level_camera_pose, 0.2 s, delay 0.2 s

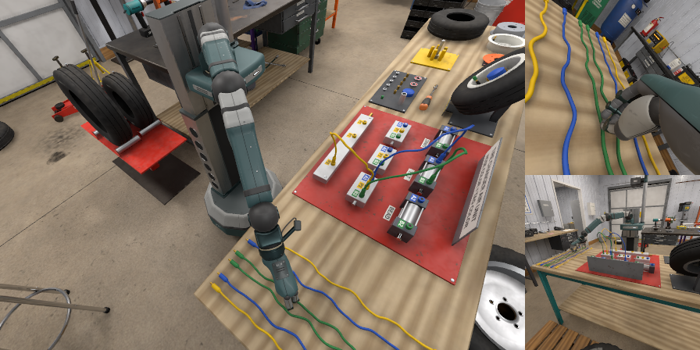R 11 701 144, 5 98 -17, 25 -18 -95, 0, tips 16 41 123, 24 56 125, 6 57 125. Base. Camera 1570, -7 78 62, 100 8 0
R503675286505598483525482405000t500500500i500500500m500500500 B500500500

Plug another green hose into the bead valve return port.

R488676298503598483519483403007t498493501m500499501
